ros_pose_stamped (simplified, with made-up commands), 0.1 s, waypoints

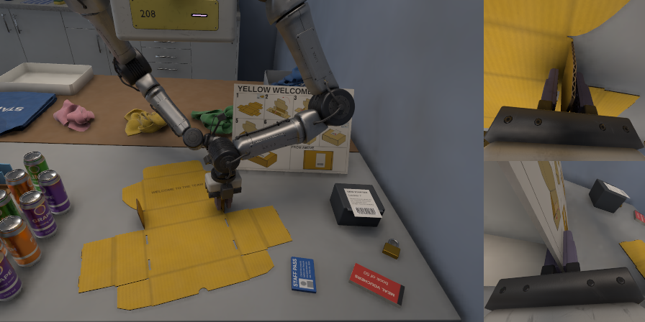R 32 196 66, 23 96 -14, 86 -13 50, 3. L 255 109 31, 0 0 -100, -19 98 0, 20. Base. Camera 907 42 664, -80 14 -59, 14 99 6
right_pose: {position: {x: 0.0323, y: 0.1957, z: 0.0660}, orientation: {x: -0.451, y: -0.607, z: -0.602, w: 0.257}}
right_gripper: {position: 0.0028}
left_pose: {position: {x: 0.2547, y: 0.1093, z: 0.0305}, orientation: {x: -0.094, y: 0.996, z: -0.001, w: 0.001}}
left_gripper: {position: 0.0202}
base: {forward: 0.0000, left: 0.0000, turn_left: 0.000}

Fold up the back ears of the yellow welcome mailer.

right_pose: {position: {x: 0.0324, y: 0.1960, z: 0.0659}, orientation: {x: -0.448, y: -0.602, z: -0.608, w: 0.262}}
right_gripper: {position: 0.0000}
left_pose: {position: {x: 0.2548, y: 0.1094, z: 0.0605}, orientation: {x: -0.100, y: 0.995, z: 0.000, w: -0.002}}
base: {forward: -0.0005, left: 0.0001, turn_left: 0.000}
